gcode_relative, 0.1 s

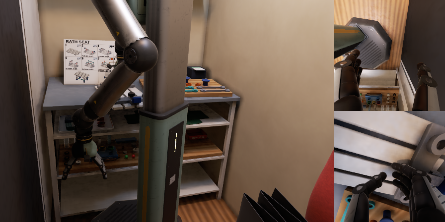R 388 -336 858, -1 -1 -100, 98 -18 0, 12, tips 0 -15 145, 23 14 146, 0 14 147, -23 13 147. L 75 251 671, 0 2 -100, 66 75 2, 126, tips 0 76 145, 23 -74 147, 0 -74 147, -23 -74 147. Base. Camera -645 889 1301, 47 -81 -35, -85 -52 6

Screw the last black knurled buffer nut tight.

T1 G91 G1 X0.2 Y0.4 Z0.3 A0.2 B0.1 C-3.4 S12.5
